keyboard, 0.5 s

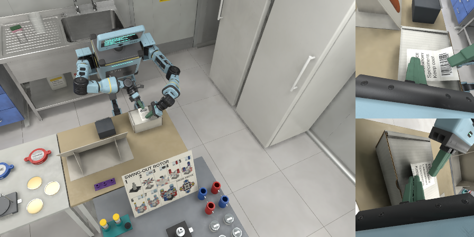R -200 1362 1185, 56 67 -50, 28 -71 -64, 0. L -160 1372 1107, -73 66 -18, -23 1 97, 0. Base. Camera 1483, 4 78 62, 100 -5 0

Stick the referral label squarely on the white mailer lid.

R> a1 r3 w1 z13 L> a1 r3
